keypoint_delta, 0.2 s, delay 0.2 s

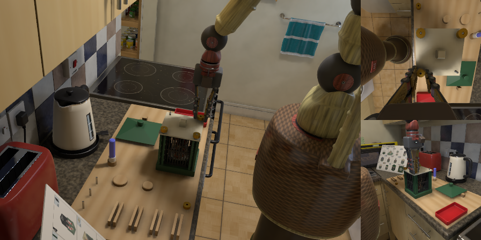R 141 627 1032, -1 100 0, -99 -1 12, 22. Camera 1738, 6 54 84, 99 -11 0

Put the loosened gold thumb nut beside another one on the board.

R500500500481500528520500472
